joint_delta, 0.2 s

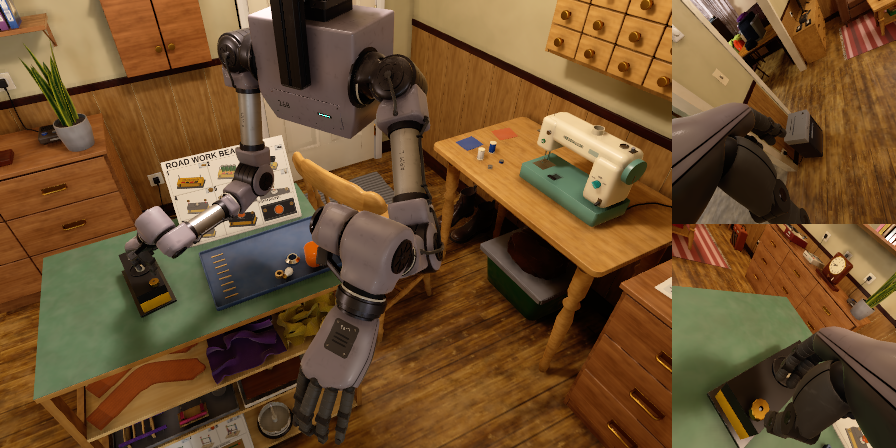R joints 7 -5 87 -42 -91 86, 439 -345 153, 0 0 -100, 5 -100 0, 36, tips 15 21 124, 23 72 125, 5 72 125, -11 40 66, -27 38 60. L joints 41 28 99 29 -102 4, 592 424 470, 0 0 -100, -100 0 0, 96, tips 15 12 123, 26 -105 124, 5 -106 125, -16 -106 122, -40 -102 103. Torso joints 735. Base. Camera 840 642 1050, -61 -46 -65, -57 82 -5

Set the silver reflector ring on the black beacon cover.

R502499512499488490499t500499500i500500500m500500500r500500500l500500500 B500500500
